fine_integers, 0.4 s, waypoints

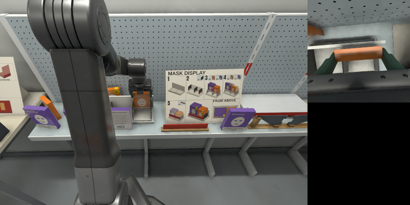R 446 -364 136, 27 -19 -94, -57 -82 0, 94. Base. Head -36 42. Camera -101 -51 653, 60 -43 -67, -59 -81 0
44604,-36360,13596,28664,-8976,4877,9351,0,0,0,-6289,7391

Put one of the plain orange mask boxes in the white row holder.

44629,-36329,13601,28657,-8975,4894,10851,5,-14,4,-6283,7390
